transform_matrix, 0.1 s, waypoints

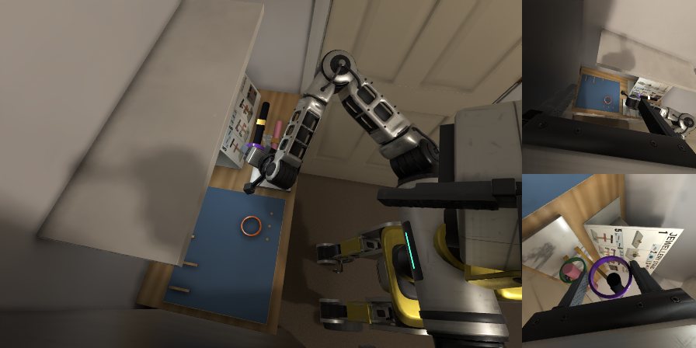R 462 -304 228, 37 -68 -63, 80 -11 59, 73. L 317 92 680, 69 -27 -67, -21 -96 16, 110. Base. Camera 413 122 887, 3 -47 -88, -100 -5 -1
right matrix: 0.471 0.799 0.375 0.462 0.727 -0.111 -0.677 -0.304 -0.499 0.591 -0.633 0.228; gripper: 0.073
left matrix: 0.690 -0.214 0.692 0.317 -0.030 -0.963 -0.267 0.092 0.724 0.163 -0.671 0.680; gripper: 0.110
base: 0.000 0.000 0.000

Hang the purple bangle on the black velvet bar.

right matrix: 0.472 0.798 0.376 0.464 0.728 -0.112 -0.676 -0.326 -0.497 0.592 -0.634 0.230; gripper: 0.067
left matrix: 0.689 -0.214 0.692 0.317 -0.031 -0.963 -0.267 0.091 0.724 0.163 -0.671 0.681
